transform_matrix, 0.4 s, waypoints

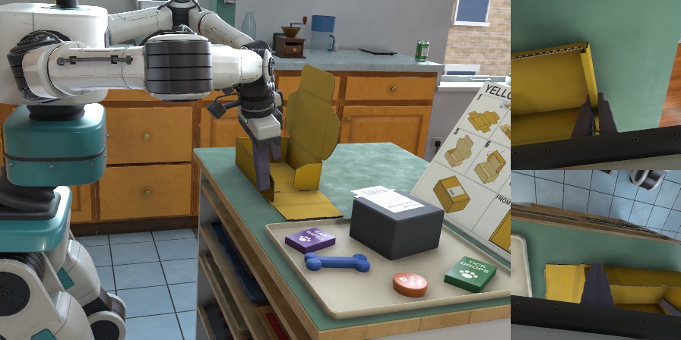R 458 -167 44, 18 20 -96, -12 98 18, 0. L 552 96 27, 26 2 -96, -8 100 -1, 9. Base. Camera 187 -1207 433, 22 92 -32, 97 -22 6
right matrix: -0.977 -0.121 0.178 0.458 -0.084 0.976 0.200 -0.167 -0.198 0.180 -0.963 0.044; gripper: 0.000
left matrix: -0.961 -0.082 0.264 0.552 -0.081 0.997 0.016 0.096 -0.264 -0.006 -0.964 0.027; gripper: 0.009
base: 0.000 0.000 0.000

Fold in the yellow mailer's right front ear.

right matrix: -0.996 -0.087 -0.011 0.507 -0.086 0.959 0.269 -0.143 -0.012 0.269 -0.963 0.043
left matrix: -0.962 -0.080 0.261 0.552 -0.078 0.997 0.019 0.098 -0.262 -0.002 -0.965 0.022; gripper: 0.006
